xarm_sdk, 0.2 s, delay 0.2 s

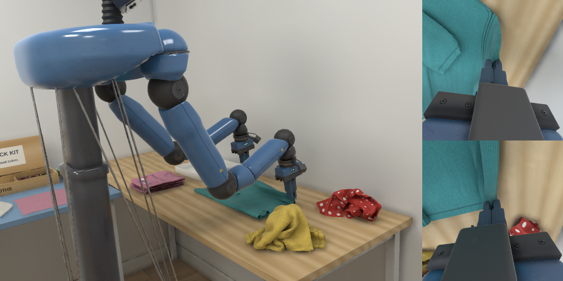R 582 -190 843, 13 0 -99, 99 0 13, 5. L 623 121 891, 12 0 -99, 99 1 12, 5. Base. Camera -458 -1184 1368, 56 81 -20, 81 -58 -7
right.set_servo_cartesian([582.4, -189.6, 843.2, 172.6, -0.2, 90.2])
right.set_gripper_position(50)
left.set_servo_cartesian([623.4, 120.9, 890.6, 172.9, -0.1, 90.3])
left.set_gripper_position(45)
base.move(0.0, 0.0, 0.0)

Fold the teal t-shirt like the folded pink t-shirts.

right.set_servo_cartesian([569.1, -189.2, 849.0, 167.4, 0.1, 90.2])
right.set_gripper_position(64)
left.set_servo_cartesian([577.4, 120.6, 907.5, 167.7, -0.2, 90.3])
left.set_gripper_position(60)
base.move(-0.1, 0.0, 0.0)
